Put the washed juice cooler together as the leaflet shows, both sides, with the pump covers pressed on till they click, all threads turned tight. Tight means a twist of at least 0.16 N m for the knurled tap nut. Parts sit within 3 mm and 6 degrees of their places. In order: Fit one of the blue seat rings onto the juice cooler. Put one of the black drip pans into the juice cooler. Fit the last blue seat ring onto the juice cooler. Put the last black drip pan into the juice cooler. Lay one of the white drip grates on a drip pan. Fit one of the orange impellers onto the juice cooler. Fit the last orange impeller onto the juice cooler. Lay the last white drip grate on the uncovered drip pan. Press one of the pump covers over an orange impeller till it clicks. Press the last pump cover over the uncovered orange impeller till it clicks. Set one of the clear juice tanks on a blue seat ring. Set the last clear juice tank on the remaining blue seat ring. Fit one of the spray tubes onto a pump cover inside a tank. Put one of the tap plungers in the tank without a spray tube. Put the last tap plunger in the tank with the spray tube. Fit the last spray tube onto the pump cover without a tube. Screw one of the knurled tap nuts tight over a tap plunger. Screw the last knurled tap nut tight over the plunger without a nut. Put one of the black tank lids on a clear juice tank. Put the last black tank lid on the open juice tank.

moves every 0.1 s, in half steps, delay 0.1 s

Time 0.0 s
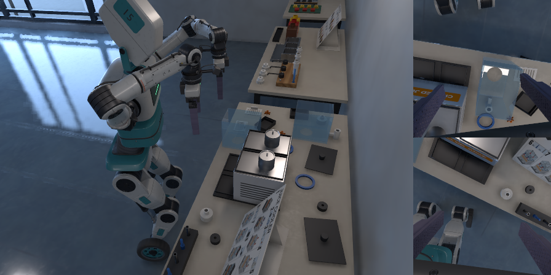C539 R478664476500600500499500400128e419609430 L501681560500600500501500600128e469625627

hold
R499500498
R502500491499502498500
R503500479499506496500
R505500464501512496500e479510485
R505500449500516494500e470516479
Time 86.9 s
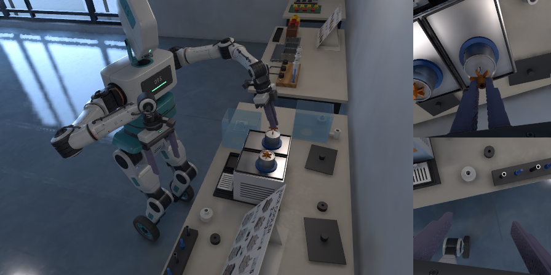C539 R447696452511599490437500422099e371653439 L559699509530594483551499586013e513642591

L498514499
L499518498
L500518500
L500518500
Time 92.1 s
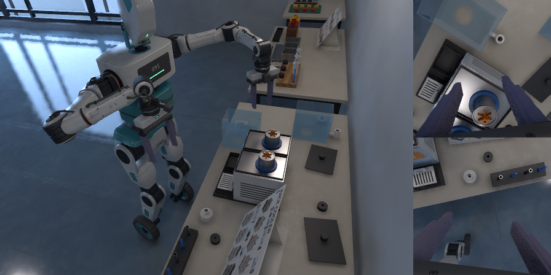C539 R447681452511599490437500422099e370637439 L548691540502600496593499535068e519629613

L481518555516532504500
L482518557518532504500
L481518555517532502500e498496523
L483518554515532500500
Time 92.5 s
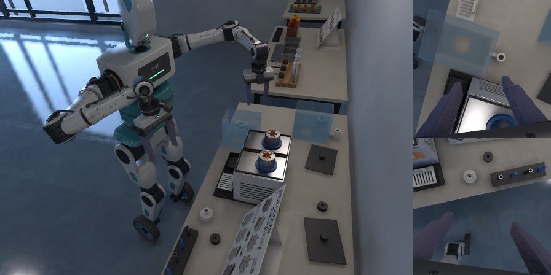C539 R447680452511599490437500422099e370637439 L544696553500600508599499511068e519631618

L484516556516534500500
L486518556516534500500
L485518554516532498500
L487518553516532498500
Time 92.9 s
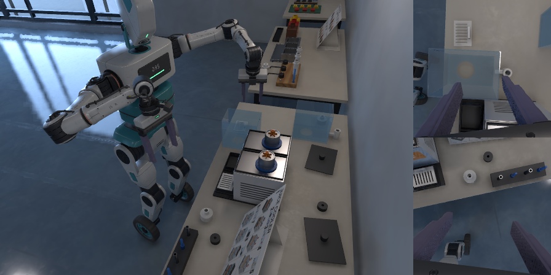C539 R447680452511599490437500422099e370637439 L540700565504598519599499485068e519631625

L488518555515532496500
L490520554515532494500
L489520553515532494500
L491520552515532494500
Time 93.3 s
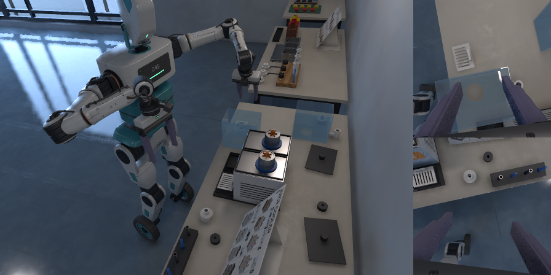C539 R447680452511599490437500422099e370637439 L537704577514595529592499460068e518632632

L493522552514532492500e492500531
L493522552514532492500
L492522550512532491500
L494524547512532491500
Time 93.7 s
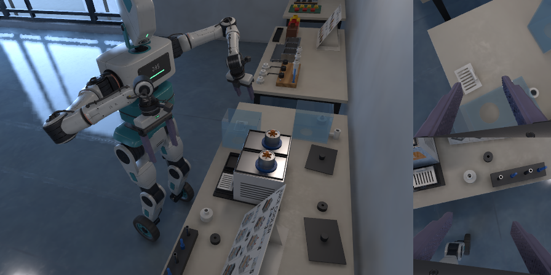C539 R447680452511599490437500422099e370637439 L536709589527590534579499438068e516633640

L496528547511532489500
L497532542511532489500
L498536538510534489500
L499538533509534487500
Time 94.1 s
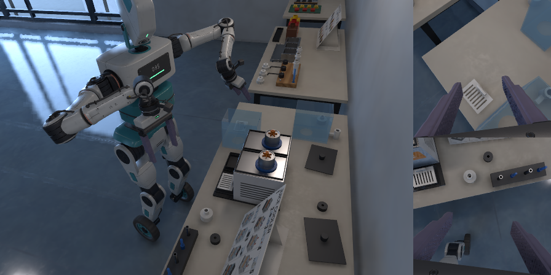C539 R447680452511599491437500422099e370637439 L535715599543584532561499420068e513637649

L501542529509532485500
L502546522507532486500e483536536
Re500500500 L505550517507532486500e479548539
L505550511504532484500e475548538
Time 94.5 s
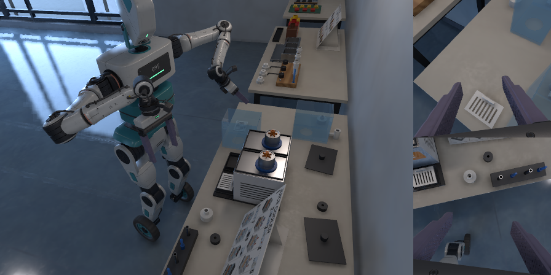C539 R447681452511599491437500422099e370637439 L535724605559577524538500408068e509644657

L508550506504532484500e474544536
L508550500502532485500e476538527
L510552497502534483500e478532525
L509552495500534484500e477528523
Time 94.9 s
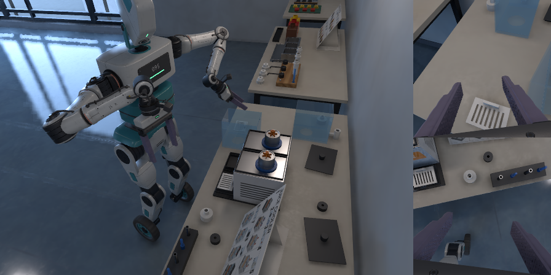C539 R447680452511599490437500422099e370637439 L536736607572569510514500401068e504654664

L509552494498534484500e478526518
L508552492498534484500e481524515
L508550492498532486500e486522510
L506548492498530486500e491520506
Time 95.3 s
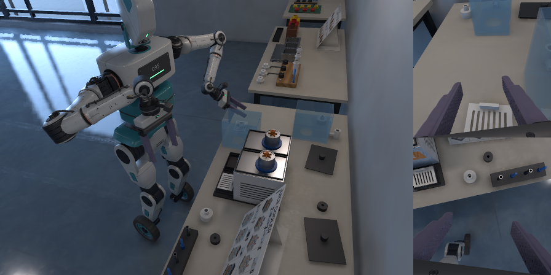C539 R447680452511599490437500422099e370637439 L538748606580559491488500401068e500660668

L502542493497522490500e496522499
L499534496497510497500e500522492
L499520498
hold
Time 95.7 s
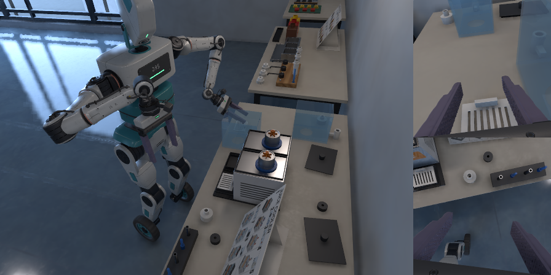C539 R447680452511599490437500422099e370637439 L539757605582553477473500404068e499665667

hold
hold
L502518499
L502536499
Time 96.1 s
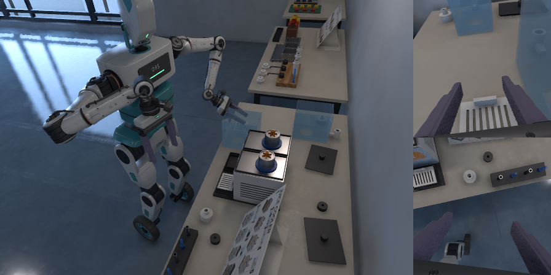C539 R447680452511599490437500422099e370637439 L539759605581553477473500404068e499665667

L500542500
L500538500
L500524500
hold
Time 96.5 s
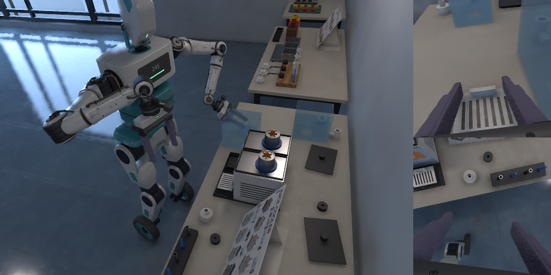C539 R447680452511599490437500422099e370637439 L539767605582553477473500404068e501671663

hold
L500500500500500500460
L500500500500500500460
L500500500500500500460
L500500500500500500460
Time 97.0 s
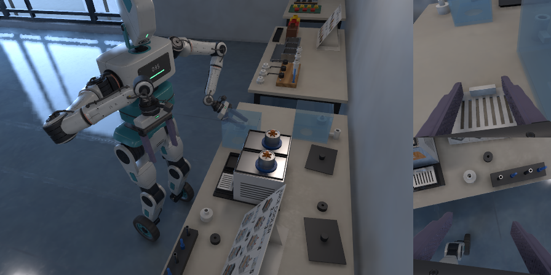C539 R447680452511599490437500422099e370637439 L539767605582553477473500404055e501672662

L500500500500500500490
L500500500500500500490
L500500500502500499490
hold
hold
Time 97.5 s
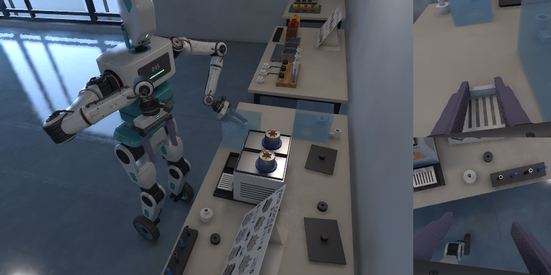C539 R447680452511599490437500422099e370637439 L539767605582553477473500404043e501672662

L500500500
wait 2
L500480500
L501456498
L507426494497502495500
L512402491494502487500
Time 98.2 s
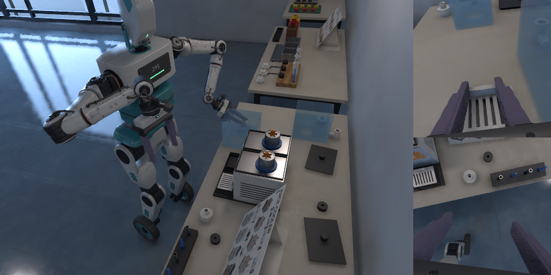C539 R447680452511599490437500422099e370637439 L539763604581553477473501404043e500669665

L514390490492504479500
L516384490490504472500
L519382487489506466500
L524382483488506464500
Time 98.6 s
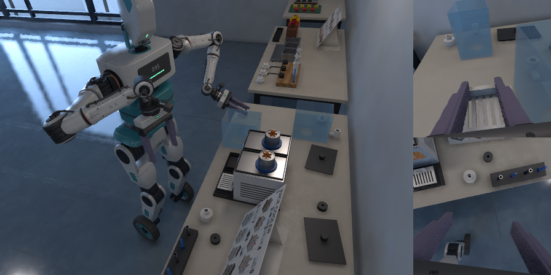C539 R447680452511599490437500422099e370637439 L542739602587540473470500405043e495660673

L534386479489506466500
L540394471490504472500
L535408451493502481500
L521422432495502491500
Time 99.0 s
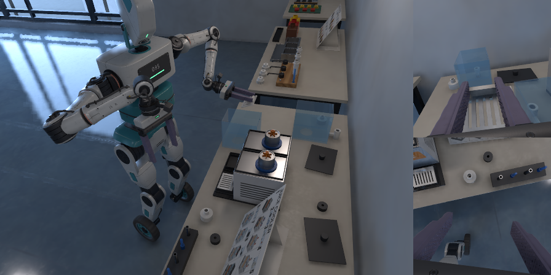C539 R447680452511599490437500422099e370637439 L549714597593516467466500406043e492655677

L505436416e541512460
L491448405499500498500
L482454401
L478460400501500502500
